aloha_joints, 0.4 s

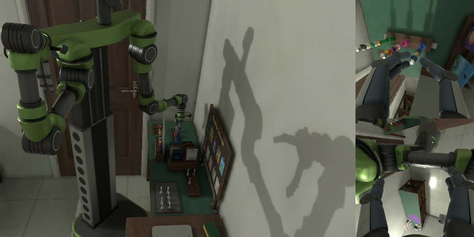R joints 58 78 109 4 108 -3, 188 -404 1703, -23 36 -90, 56 -71 -42, 126, tips 0 -75 146, 12 74 147, -12 74 147. L joints 83 3 79 19 -99 50, 139 602 886, -17 19 -97, 65 -72 -25, 19, tips 0 19 146, 12 -17 147, -12 -18 147. Torso joints 832. Base. Camera 1021 -940 2165, -42 71 -56, 83 55 9
[1.443, 0.057, 1.382, 0.335, -1.731, 0.865, 0.15, 0.000, 0.019, 0.146, 0.012, -0.017, 0.147, -0.012, -0.018, 0.147, 1.011, 1.356, 1.911, 0.068, 1.880, -0.060, 1.00, 0.000, -0.075, 0.146, 0.012, 0.074, 0.147, -0.012, 0.074, 0.147, 0.832, 0.000, 0.000, 0.000]

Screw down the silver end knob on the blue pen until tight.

[1.450, 0.031, 1.414, 0.438, -1.295, 1.853, 0.15, 0.000, 0.019, 0.146, 0.012, -0.017, 0.146, -0.012, -0.017, 0.146, 1.011, 1.356, 1.910, 0.068, 1.880, -0.060, 1.00, 0.000, -0.075, 0.146, 0.012, 0.074, 0.147, -0.012, 0.074, 0.147, 0.832, 0.000, 0.000, 0.000]
